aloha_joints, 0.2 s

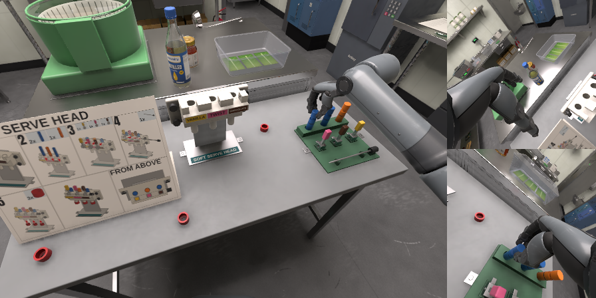R joints 36 54 -25 91 59 -66 9, 676 -311 103, 0 0 -100, 95 31 0, 15, tips 16 30 124, 25 61 125, 6 61 125, -13 40 65. L joints 101 71 -53 79 -95 96 -150, 577 193 484, 0 0 -100, -100 0 0, 96, tips 17 13 122, 29 -106 123, 6 -107 125, -18 -107 121. Torso joints 601. Base. Head 0 50. Camera 128 0 552, 65 0 -76, 0 -100 0
[1.770, 1.244, -0.931, 1.375, -1.658, 1.676, -2.610, 1.00, 0.017, 0.013, 0.122, 0.029, -0.106, 0.123, 0.006, -0.107, 0.125, -0.018, -0.107, 0.121, 0.633, 0.949, -0.438, 1.593, 1.022, -1.160, 0.155, 0.15, 0.016, 0.030, 0.124, 0.025, 0.061, 0.125, 0.006, 0.061, 0.125, -0.013, 0.040, 0.065, 0.601, 0.000, 0.000, 0.000, -0.001, 0.864]

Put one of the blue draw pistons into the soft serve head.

[1.770, 1.244, -0.931, 1.375, -1.658, 1.676, -2.610, 1.00, 0.017, 0.013, 0.122, 0.029, -0.106, 0.123, 0.006, -0.107, 0.125, -0.018, -0.107, 0.121, 0.632, 0.949, -0.438, 1.593, 1.022, -1.160, 0.155, 0.00, 0.017, 0.042, 0.120, 0.024, 0.053, 0.123, 0.006, 0.056, 0.123, -0.013, 0.040, 0.062, 0.601, 0.000, 0.000, 0.000, -0.001, 0.864]
